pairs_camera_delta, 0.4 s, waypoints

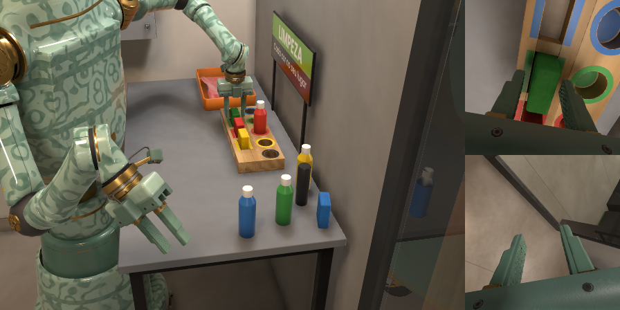R -103 151 805, 60 77 20, 71 -41 -57, 41. L 9 -141 1550, 1 85 52, 99 -9 14, 42. Base. Camera 763, 0 -85 -52

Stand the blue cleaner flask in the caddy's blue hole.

R: position x=+0 y=+0 z=+0 | L: position x=-2 y=-54 z=-43 rotation rx=+0.3 ry=+3.4 rz=+2.0 | base forward=+0 left=+0 turn_left=+0.0
